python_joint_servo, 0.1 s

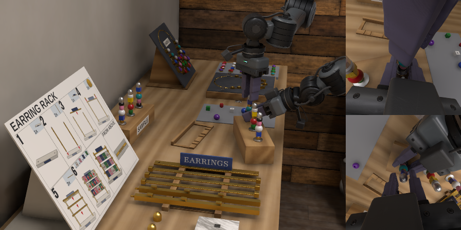R joints 8 9 -73 100 71 -101 145, 258 3 140, 0 0 -100, -61 79 0, 25. L joints -41 -6 -24 90 8 8 -17, 258 3 74, 83 -26 -50, -30 -95 0, 26. Torso joints 699. Base. Camera 364 1515 655, 8 -93 -36, -100 -9 1
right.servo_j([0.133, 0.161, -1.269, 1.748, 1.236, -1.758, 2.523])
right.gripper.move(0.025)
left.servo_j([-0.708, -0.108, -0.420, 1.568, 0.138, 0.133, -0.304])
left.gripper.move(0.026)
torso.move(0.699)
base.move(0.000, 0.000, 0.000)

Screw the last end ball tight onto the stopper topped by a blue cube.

right.servo_j([0.081, 0.169, -1.204, 1.778, 1.061, -1.730, 2.180])
left.servo_j([-0.708, -0.108, -0.420, 1.568, 0.138, 0.134, -0.304])
left.gripper.move(0.000)
